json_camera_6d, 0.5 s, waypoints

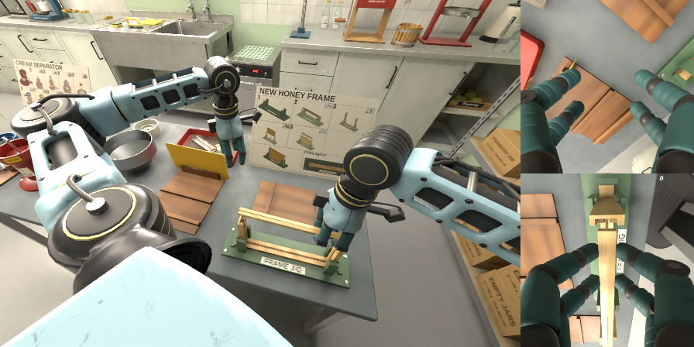R 142 126 425, -6 67 74, -25 71 -66, 12, tips 19 -14 131, 19 14 131, -19 14 131, -19 -14 131. L -82 -55 587, 1 69 72, 35 67 -65, 50, tips 19 33 131, 19 -33 131, -19 -33 131, -19 33 131. Base. Head 45 47. Camera 576, 0 -68 -73
{"right": {"position": [0.142, 0.126, 0.425], "rotation": [0.966, 0.223, -0.130, -0.252, 0.707, -0.660], "gripper": 0.012, "thumb": [0.019, -0.014, 0.131], "index": [0.019, 0.014, 0.131], "middle": [-0.019, 0.014, 0.131], "ring": [-0.019, -0.014, 0.131]}, "left": {"position": [-0.082, -0.055, 0.587], "rotation": [0.936, -0.259, 0.240, 0.353, 0.671, -0.652], "gripper": 0.050, "thumb": [0.019, 0.033, 0.131], "index": [0.019, -0.033, 0.131], "middle": [-0.019, -0.033, 0.131], "ring": [-0.019, 0.033, 0.131]}, "base": [0.000, 0.000, 0.000], "head": [0.784, 0.819]}

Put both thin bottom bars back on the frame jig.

{"right": {"position": [0.142, 0.126, 0.426], "rotation": [0.966, 0.224, -0.128, -0.252, 0.710, -0.658], "gripper": 0.000, "thumb": [0.019, -0.010, 0.130], "index": [0.018, 0.009, 0.129], "middle": [-0.020, 0.008, 0.129], "ring": [-0.020, -0.009, 0.129]}, "left": {"position": [-0.155, -0.101, 0.634], "rotation": [0.955, 0.221, -0.199, -0.298, 0.695, -0.654], "gripper": 0.051, "thumb": [0.019, 0.033, 0.131], "index": [0.019, -0.033, 0.131], "middle": [-0.019, -0.032, 0.131], "ring": [-0.019, 0.033, 0.131]}, "base": [0.000, 0.000, 0.000], "head": [0.783, 0.819]}
